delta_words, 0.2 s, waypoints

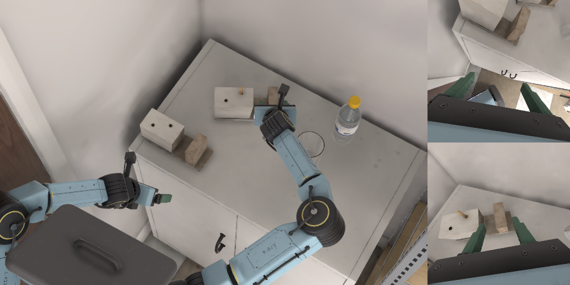R 151 1789 942, 2 71 70, 100 -1 -1, 58. L -188 1789 681, 34 88 32, 89 -20 -41, 100. Camera 1904, -1 91 42, 100 1 0

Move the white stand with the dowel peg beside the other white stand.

R right 2 down 8 away 4 cw 1 L right 0
